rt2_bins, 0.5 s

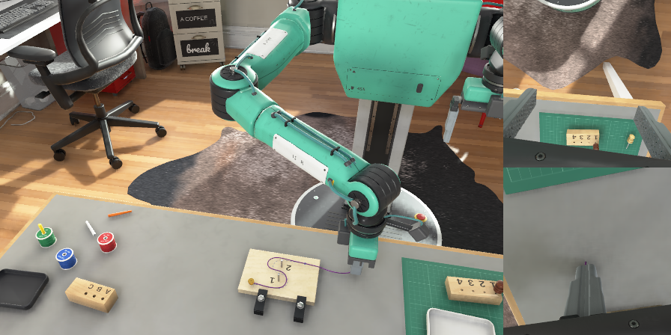R 659 -9 805, 0 -1 -100, 100 9 0, 0. L 430 182 995, 0 0 -100, 0 100 0, 110. Camera 1214 -19 1488, -73 -27 -63, -31 95 -4

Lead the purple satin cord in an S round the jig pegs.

0 128 131 122 128 128 128 255 128 128 128 128 128 128 0
